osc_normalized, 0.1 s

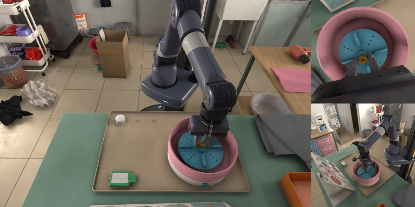R 442 392 96, -1 0 -100, 52 -85 -1, 33. Base. Camera 835 447 652, -59 -38 -71, -56 83 2

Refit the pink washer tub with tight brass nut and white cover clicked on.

[-0.002, 0.003, 0.003, 0.004, -0.011, 0.009, 0.72, 0.000, 0.000, 0.000]
